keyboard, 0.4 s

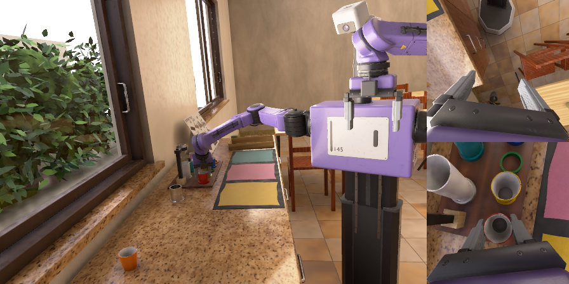R -104 487 1408, -9 90 43, 98 1 19, 54. L 383 168 730, 0 100 0, 78 0 -63, 94. Base. Camera 543, -2 23 97, 99 10 0

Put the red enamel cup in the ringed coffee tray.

R> d1 r2 z18
